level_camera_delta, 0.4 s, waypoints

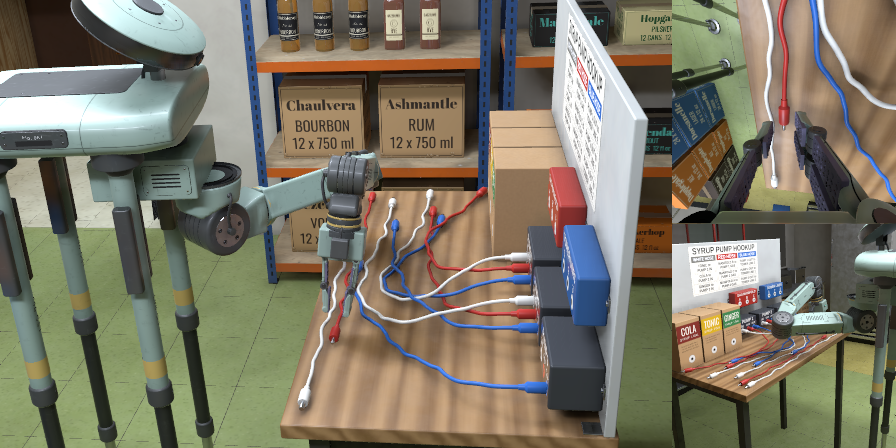R -42 818 1395, -13 97 -19, 98 11 -14, 27. Base. Camera 889, -2 42 91, 100 5 0

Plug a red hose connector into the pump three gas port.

R498546500501501508500 B500500500
